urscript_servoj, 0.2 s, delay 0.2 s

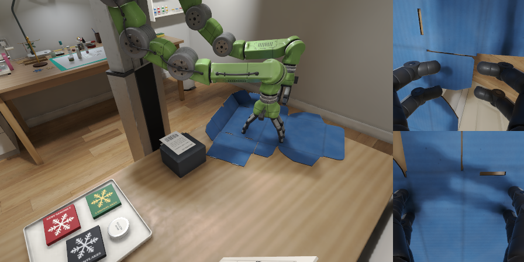R joints -15 12 39 41 144 112 -21, 555 -66 15, 0 0 -100, -100 0 0, 126, tips 18 -74 147, 18 74 147, -18 74 147, -18 -74 147. L joints 6 24 11 62 153 121 44, 578 185 21, 0 -25 -97, 0 97 -25, 42, tips 18 29 131, 18 -29 131, -18 -29 131, -18 29 131. Torso joints 750. Base. Camera 666 -798 554, -40 70 -59, 89 46 -6
servoj([-0.2687, 0.2049, 0.6784, 0.7174, 2.5062, 1.9518, -0.3724]) # right
rq_move(0) # right
set_thumb([0.018, -0.074, 0.147]) # right
set_index([0.018, 0.074, 0.147]) # right
set_middle([-0.018, 0.074, 0.147]) # right
set_ring([-0.018, -0.074, 0.147]) # right
servoj([0.1026, 0.4160, 0.1919, 1.0767, 2.6763, 2.1105, 0.7762]) # left
rq_move(170) # left
set_thumb([0.018, 0.029, 0.131]) # left
set_index([0.018, -0.029, 0.131]) # left
set_middle([-0.018, -0.029, 0.131]) # left
set_ring([-0.018, 0.029, 0.131]) # left
set_torso([0.750])
set_base([0.000, 0.000, 0.0000])

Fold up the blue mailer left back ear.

servoj([-0.2694, 0.2010, 0.6579, 0.7188, 2.5199, 1.9198, -0.3584]) # right
rq_move(18) # right
set_thumb([0.018, -0.070, 0.147]) # right
set_index([0.018, 0.065, 0.149]) # right
set_middle([-0.018, 0.064, 0.150]) # right
set_ring([-0.018, -0.069, 0.149]) # right
servoj([0.1161, 0.4775, 0.1155, 0.9858, 2.8373, 1.9863, 0.8010]) # left
rq_move(169) # left
set_index([0.018, -0.030, 0.131]) # left
set_ring([-0.018, 0.030, 0.131]) # left
set_base([0.000, 0.000, 0.0001])
